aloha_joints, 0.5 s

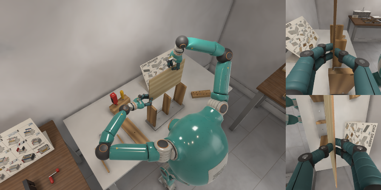R joints 160 66 -99 89 -49 102 -124, 405 -151 524, 16 1 -99, 99 0 16, 0, tips 0 -7 144, 12 6 146, -12 6 146. L joints 89 82 -70 123 -18 29 -164, 408 30 328, 2 -96 -28, -100 -1 -3, 0, tips 0 8 144, 12 -6 146, -12 -5 145. Torso joints 452. Base. Camera -181 536 1403, 48 -36 -80, -61 -79 -2
[1.553, 1.426, -1.214, 2.143, -0.308, 0.498, -2.865, 0.00, 0.000, 0.008, 0.144, 0.012, -0.006, 0.146, -0.012, -0.005, 0.145, 2.797, 1.146, -1.736, 1.558, -0.848, 1.776, -2.167, 0.00, 0.000, -0.007, 0.144, 0.012, 0.006, 0.146, -0.012, 0.006, 0.146, 0.452, 0.000, 0.000, 0.000]

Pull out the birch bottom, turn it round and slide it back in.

[1.521, 1.420, -1.160, 2.149, -0.359, 0.503, -2.809, 0.00, 0.000, -0.029, 0.114, 0.012, 0.027, 0.124, -0.012, 0.025, 0.125, 2.804, 1.149, -1.732, 1.552, -0.846, 1.787, -2.169, 0.00, 0.000, 0.027, 0.119, 0.012, -0.031, 0.119, -0.012, -0.027, 0.124, 0.451, 0.000, 0.000, 0.000]
